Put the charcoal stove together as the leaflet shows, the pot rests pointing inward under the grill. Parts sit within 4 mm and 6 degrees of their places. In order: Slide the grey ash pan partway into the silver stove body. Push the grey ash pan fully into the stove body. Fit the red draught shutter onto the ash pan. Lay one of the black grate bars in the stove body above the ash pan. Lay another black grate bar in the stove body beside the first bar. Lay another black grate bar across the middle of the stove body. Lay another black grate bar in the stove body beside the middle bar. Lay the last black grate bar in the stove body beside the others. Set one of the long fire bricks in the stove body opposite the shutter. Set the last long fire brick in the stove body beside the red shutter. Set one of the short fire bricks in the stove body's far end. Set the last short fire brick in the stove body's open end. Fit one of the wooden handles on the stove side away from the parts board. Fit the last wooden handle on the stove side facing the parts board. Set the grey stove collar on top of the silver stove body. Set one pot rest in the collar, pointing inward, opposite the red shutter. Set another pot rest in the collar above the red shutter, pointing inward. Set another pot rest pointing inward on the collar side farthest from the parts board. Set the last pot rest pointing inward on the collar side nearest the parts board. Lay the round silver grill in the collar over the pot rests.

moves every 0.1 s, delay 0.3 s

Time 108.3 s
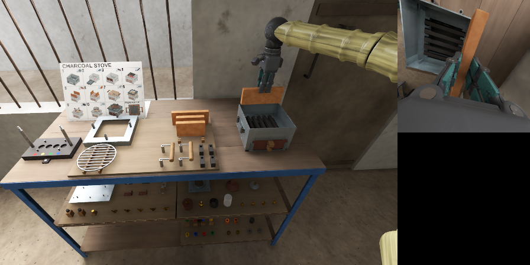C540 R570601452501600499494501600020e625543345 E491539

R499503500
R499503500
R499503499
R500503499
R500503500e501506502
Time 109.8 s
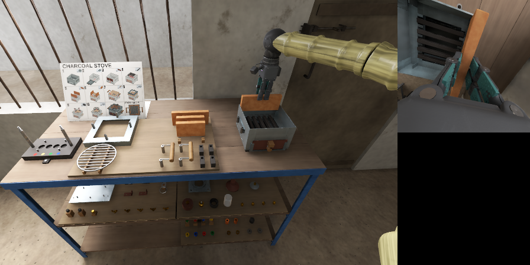C540 R570611452500600499494501600020e626548346 E491539

R499503499
R500503499
R500503499
R499503499
R499503499
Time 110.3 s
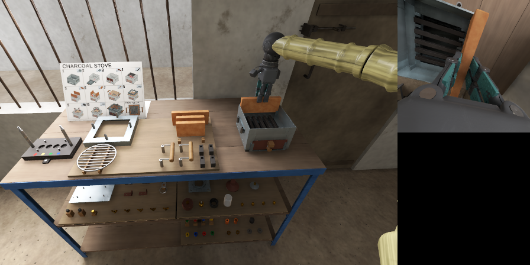C540 R570614452500600499494501600020e627548346 E491539

R499503499
R499504499
R499504499
R499503499
R499501499
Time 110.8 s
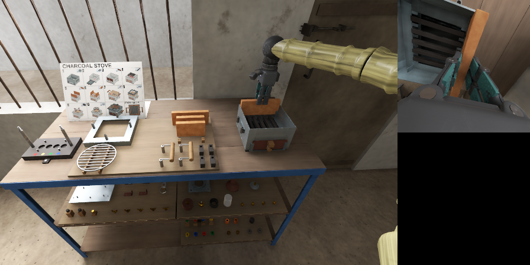C540 R570617452500600499494501600020e627549346 E491539

hold
hold
R499501500499500500510
hold
hold
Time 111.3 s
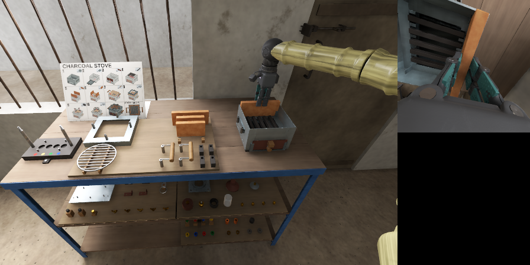C540 R570619452500600499494501600020e627550347 E491539

hold
R500495499
R500488499e501499499
R498479500e499495499
R494472500e497490498
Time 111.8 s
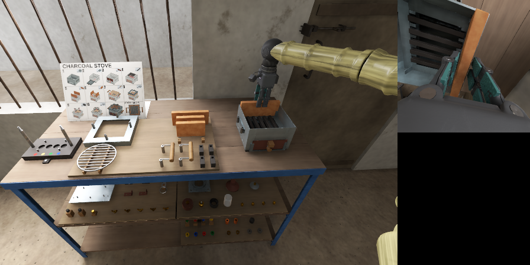C540 R570618452500600498494502600030e626550347 E491539

R484472500e491489503
R470481500
R455493501
R443502502500499500500e470496518
R435506502e465499521
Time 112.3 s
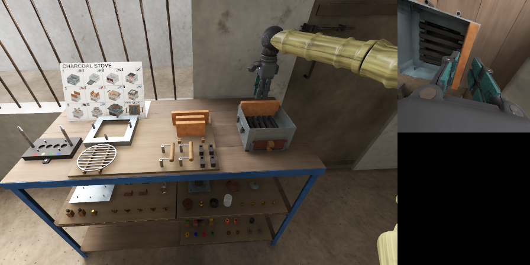C540 R564607452500600498494502600030e623545348 E491539

R433508501e462499521
R433508501501500500500e461499520
R433510501e458501520
R433510502e456503519
R434510502e454504518
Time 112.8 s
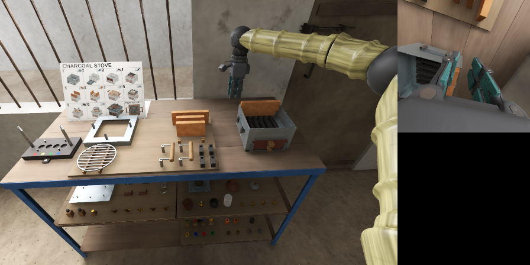C540 R531609453501600499494502600030e604544359 E491539

R436511501e454505516
R440511501e455506514
R450514501e462508511
R465520500e474511508
R481521500
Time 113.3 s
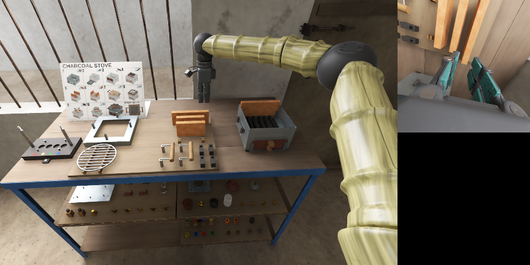C540 R497615454501600499494501600030e579546368 E491539

R493517500
R498510500
hold
R500500500500499500500
hold
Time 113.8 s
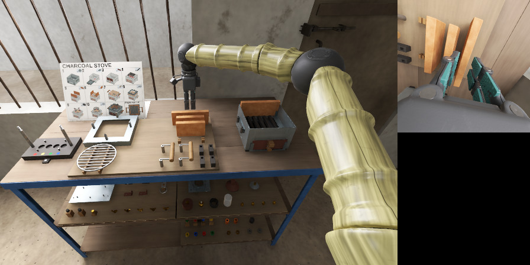C540 R486625454501600499494501600030e571550371 E491539

hold
R500505501
R500511501501501500500
R500517501
R501520501
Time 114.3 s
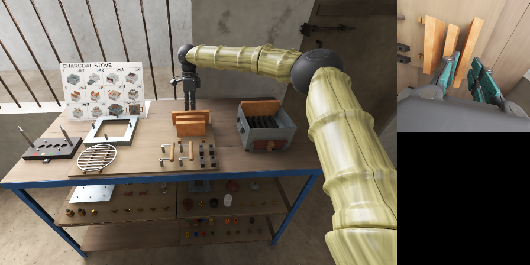C540 R486625455501600499493501600030e571551371 E491539

R500517500e501511502
R500512500
hold
hold
R499499499
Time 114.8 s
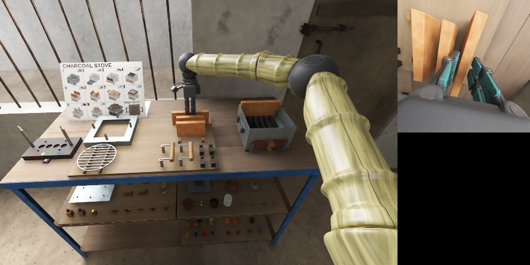C540 R487634455501600499494501600030e571555372 E491539

hold
hold
hold
R501500500
hold
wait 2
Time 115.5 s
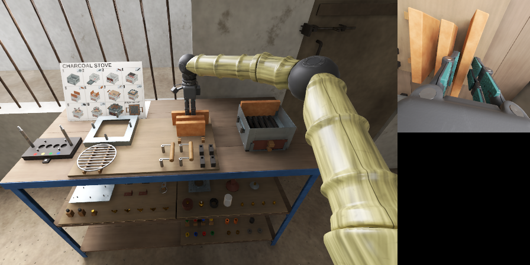C540 R487634455501600500494500600030e571555372 E491539

R500500500500500500470
hold
hold
hold
hold
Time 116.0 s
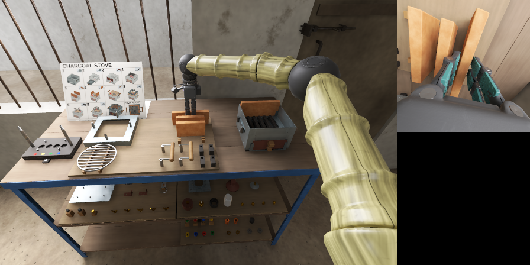C540 R487634455501600500494500600020e571555372 E491539

hold
R500492499
R500484499
R499472500
R500463499e501485497
R504457497e506483495
R511456494e513480492
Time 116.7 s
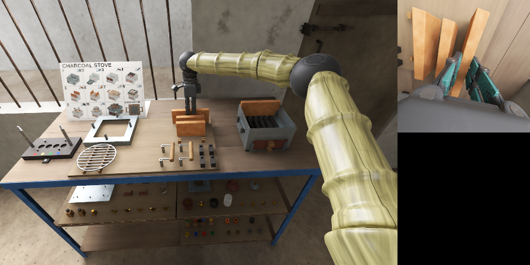C540 R487629455501600499494501600020e571552371 E491539

R524456487e526476488
R537457480e541475483
R549464475e552479479
R555473473e556486477
R557480472e558491474
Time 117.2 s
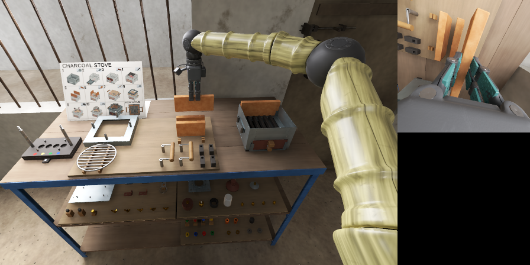C540 R497607450501600500494500600020e582541366 E491539

R558483471e556493472
R558485470e555496470
R559488470e554500468
R559491470e552503466
R559493469e551507464
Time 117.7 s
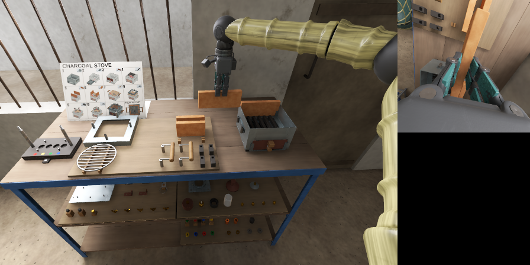C540 R526597435501600500494500600020e613536351 E491539

R559493469e548508463
R558493470e545510462
R553495473e539512465
R545499477
R532509483499500499500
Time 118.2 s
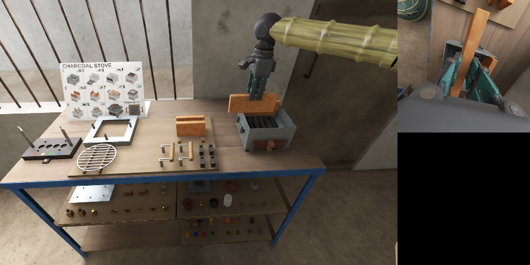C540 R558593419500600500494500600020e640539331 E491539

R520517489
R509518495
R502512498
R499504499
hold
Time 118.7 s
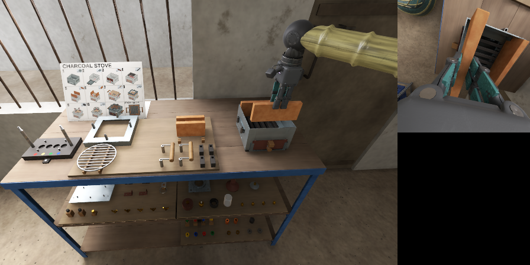C540 R573599411501600499494501600020e651545320 E491539

R499498499
hold
hold
R499500499
R498502498
R498503498500500501500
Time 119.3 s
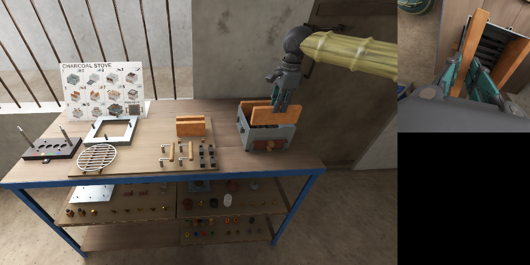C540 R573601411501600499494501600020e651546320 E491539

R499503499
R499503499
R499503499
R499504499
R499504499
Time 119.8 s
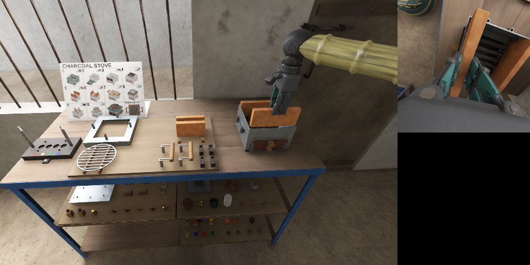C540 R573604411500600499494501600020e652547320 E491539

R499504498e502506500
R499503498
R499504498
R499503499
R499503499
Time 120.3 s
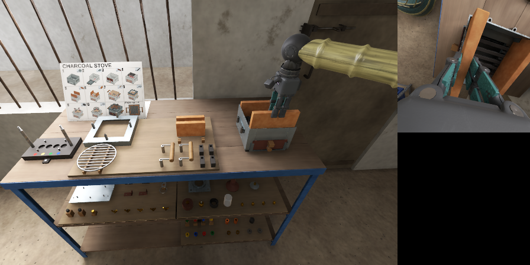C540 R573607411500600499494501600020e652549320 E491539

R499503499
R499503498
R499503499
R499503499
R500504499
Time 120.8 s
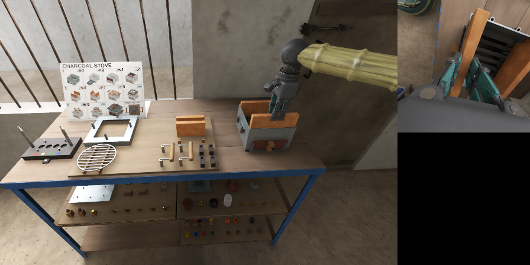C540 R573610410500600499494501600020e653550320 E491539

R500504499
R500504499
R499503500
R499503500
R499503499
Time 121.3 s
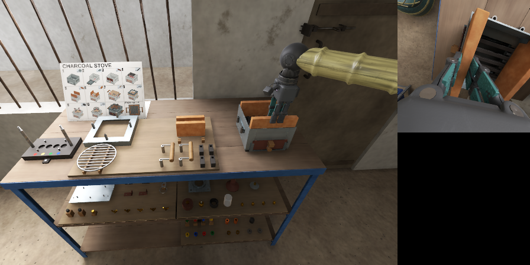C540 R573613410500600499494501600020e653550320 E491539

R499504499
R499504499
R499503499
R499503499
R499503499
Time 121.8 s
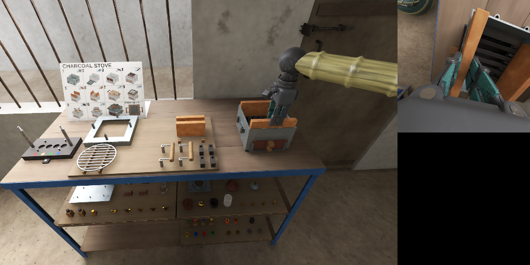C540 R573616410500600499494501600020e653551321 E491539

R499503499
R499502500
hold
hold
R499498500500500500500
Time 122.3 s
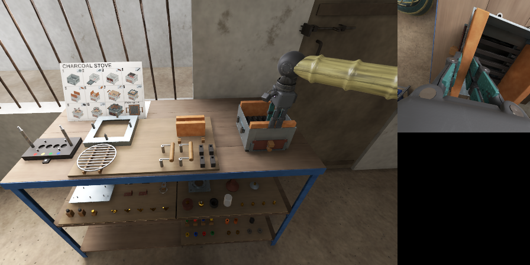C540 R573619410500600499494501600020e653552321 E491539

hold
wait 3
R500500499500500500510
hold
hold
R499499500
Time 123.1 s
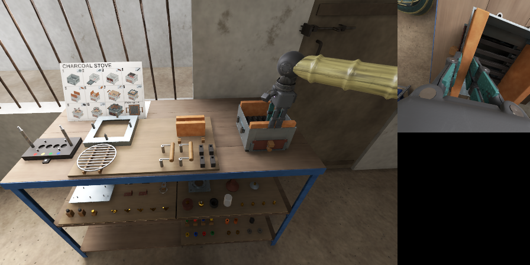C540 R573619410500600499494501600020e653552321 E491539

R499496500
R499490499501500500500
R498481499
R496472500
R488472504
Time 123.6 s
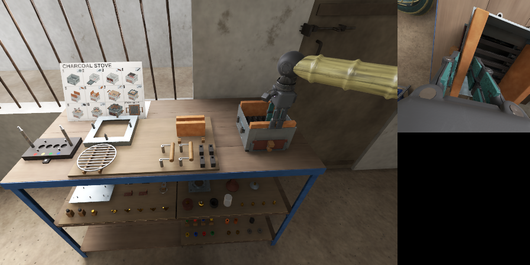C540 R573618410500600499494501600030e653551321 E491539

R477480509e485489515
R464491514e476489525
R451500518e466488534
R443504522e459488538
R439506522e455490539
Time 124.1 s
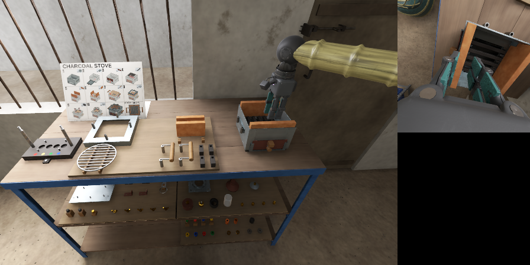C540 R566606413500600499494501600030e646545327 E491539

R439507522e454492537
R440508522e452495536
R440509523e450498534
R439509523e448500532
R439509523e447503530
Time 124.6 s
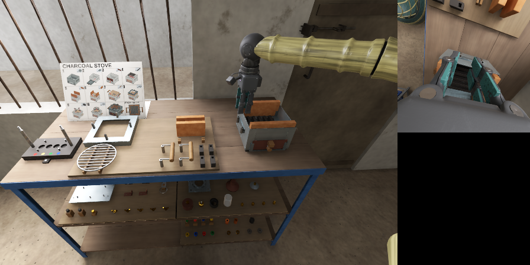C540 R539609423501600499494501600030e628541343 E491539

R440509523e446503527
R443510522e446505524
R447510520e450507520
R456514516e458510516
R470519512
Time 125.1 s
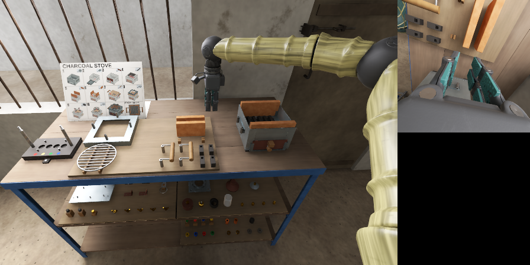C540 R504614437501600499494501600030e593541362 E491539

R484521507
R495516504
R499509501
hold
hold
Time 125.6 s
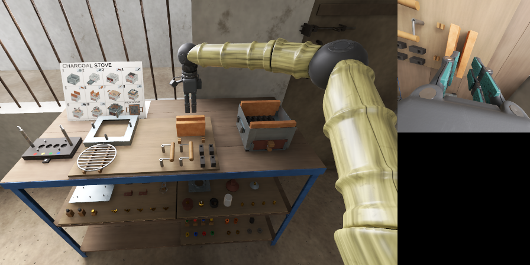C540 R487622443501600499494501600030e578546368 E491539

hold
R501506500500499500500
R501512500
R501519500e501511503
R501521500e501514504
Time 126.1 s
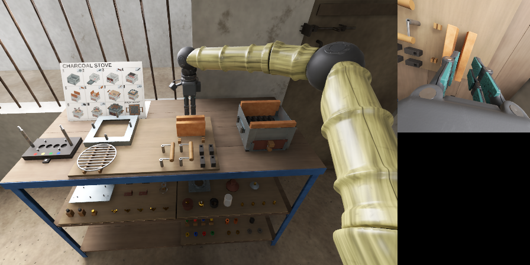C540 R487625444501600500493500600030e578546368 E491539

R501518500e500510503
R500512500
hold
hold
hold
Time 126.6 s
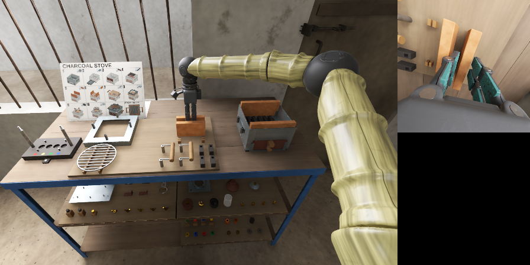C540 R487634444501600500493501600030e579551369 E491539

R500500500
R500500500500500500470
hold
hold
hold
hold
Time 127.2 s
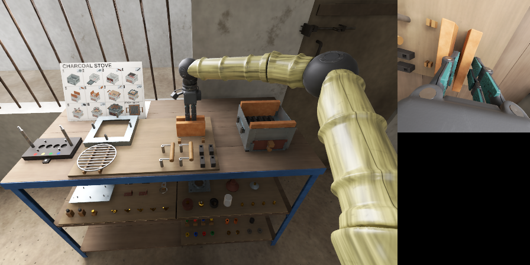C540 R488635444501600500493500600029e579552370 E491539

hold
R499491500
R499482500
R500470499
R501462499500501500500e502485496
R504455499500505500500e505483494
R512454498500511500500e510479491
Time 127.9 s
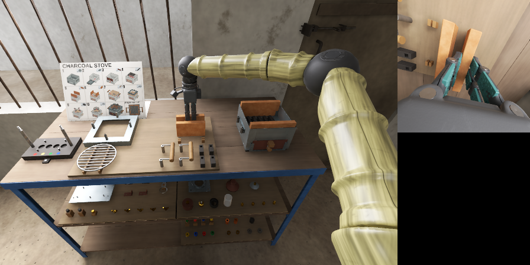C540 R487630443501600499493501600020e579548368 E491539

R528457496500518500500e522477487
R545461495500525500500e535478482
R558469493500529500500e544481478
R564476492499530500500e547485476
R567479493499530500500e548488474
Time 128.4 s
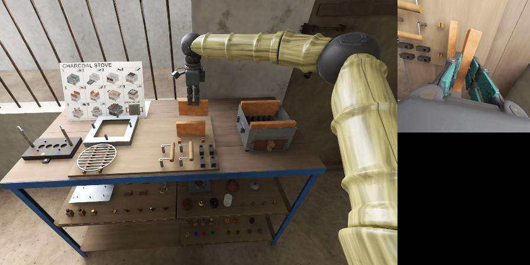C540 R496608443501600500513500599020e589537363 E491539

R567480493500530500500e546490473
R568482492500530499500e545493472
R568483491499531499500e543495471
R568487492499531500500e541497470
R569491492500530500500e540501470
